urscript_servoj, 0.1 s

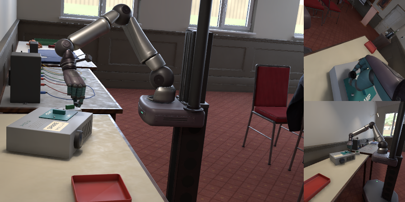R joints 27 39 55 95 6 63 -98, 445 185 142, 0 -1 -100, -44 90 -1, 10, tips 16 29 124, 15 64 125, 7 45 63, -10 42 56, -22 42 51. Torso joints 596. Camera 473 1743 539, -20 -95 -23, -98 19 9
servoj([0.4717, 0.6834, 0.9548, 1.6635, 0.1045, 1.1004, -1.7040])
rq_move(228)
set_thumb([0.016, 0.029, 0.124])
set_index([0.015, 0.064, 0.125])
set_middle([0.007, 0.045, 0.063])
set_ring([-0.010, 0.042, 0.056])
set_little([-0.022, 0.042, 0.051])
set_torso([0.596])

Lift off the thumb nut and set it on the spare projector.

servoj([0.5354, 0.5893, 0.9745, 1.8262, 0.2084, 0.8968, -1.6051])
rq_move(255)
set_thumb([0.017, 0.046, 0.119])
set_index([0.018, 0.046, 0.119])
set_ring([-0.010, 0.043, 0.056])
set_little([-0.021, 0.041, 0.052])
